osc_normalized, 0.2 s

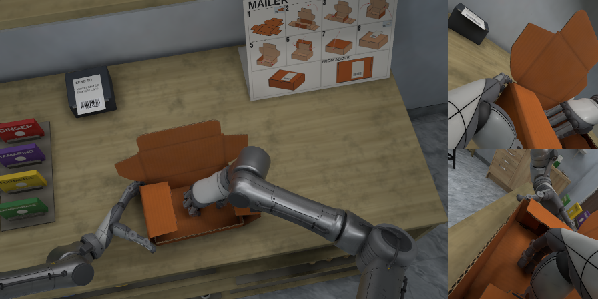R 567 -105 18, 2 0 -100, 2 100 0, 41, tips 14 23 133, 25 81 135, 7 79 135, -12 82 131. L 554 37 58, -13 -96 -26, -99 10 12, 104, tips 7 25 126, 28 -155 102, 5 -155 118, -16 -150 108. Base. Camera 162 -68 1298, 40 -8 -91, -20 -98 0

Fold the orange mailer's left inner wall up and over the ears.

[0.000, 0.000, 0.000, 0.000, 0.000, 0.000, 0.18, 0.000, 0.000, 0.000, 0.000, 0.000, 0.000, 0.000, 0.000, 0.000, 0.000, 0.000, 0.000, -0.012, 0.002, 0.000, -0.001, -0.001, -0.005, -1.00, 0.000, 0.000, 0.000, 0.000, 0.000, 0.000, 0.000, 0.000, 0.000, -0.001, -0.011, -0.007, 0.000, 0.000, 0.000]
